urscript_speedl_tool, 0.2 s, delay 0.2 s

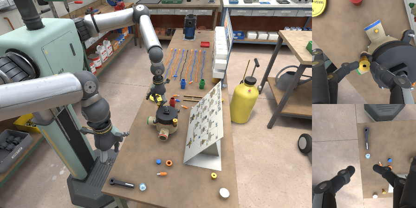R -187 566 373, 1 100 0, 22 0 98, 36, tips 0 -28 145, 23 99 133, 0 26 147, -23 101 131. L -15 700 820, 0 100 -1, 67 0 -74, 19, tips 0 20 144, 23 -87 141, 0 -16 145, -23 -86 141. Base. Camera 857, -3 65 76, 100 5 0

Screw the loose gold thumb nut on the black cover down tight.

speedl(in_tool([0.000, 0.000, 0.000, 0.00, 0.00, 0.00]), a=5) # right
rq_move(182) # right
set_thumb([0.000, 0.000, 0.000]) # right
set_index([0.000, 0.000, 0.000]) # right
set_middle([0.000, 0.000, 0.000]) # right
set_ring([0.000, 0.000, 0.000]) # right
speedl(in_tool([0.003, 0.001, 0.000, -0.01, 0.00, 2.22]), a=5) # left
rq_move(247) # left
set_thumb([0.000, 0.000, 0.000]) # left
set_index([0.000, 0.000, 0.000]) # left
set_middle([0.000, 0.000, 0.000]) # left
set_ring([0.000, 0.000, 0.000]) # left
set_base([0.000, 0.000, 0.00])
